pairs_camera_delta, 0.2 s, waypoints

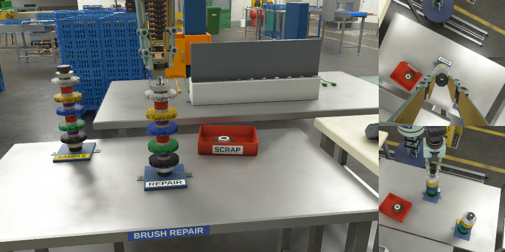R -80 -176 920, 3 94 35, -91 17 -38, 40. Camera 505, -2 -94 -35

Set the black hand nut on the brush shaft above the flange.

position x=+1 y=+23 z=+7 rotation rx=+0.2 ry=+0.5 rz=+0.6 grip=-8
